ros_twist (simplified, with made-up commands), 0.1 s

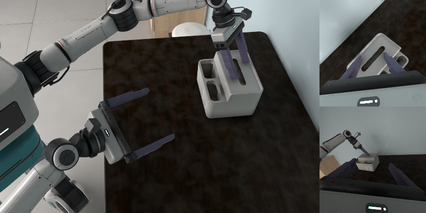R 450 306 231, 28 94 -17, 87 -33 -37, 128. L 497 700 137, 47 4 -88, 8 -100 0, 83. Camera 781 -114 907, -39 51 -77, 79 62 1

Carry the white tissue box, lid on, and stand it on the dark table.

right_twist: {linear: {x: 0.000, y: 0.000, z: 0.000}, angular: {x: 0.00, y: 0.00, z: 0.00}}
right_gripper: {position: 0.128}
left_twist: {linear: {x: -0.036, y: -0.043, z: 0.147}, angular: {x: -0.05, y: 0.04, z: -0.03}}
left_gripper: {position: 0.123}
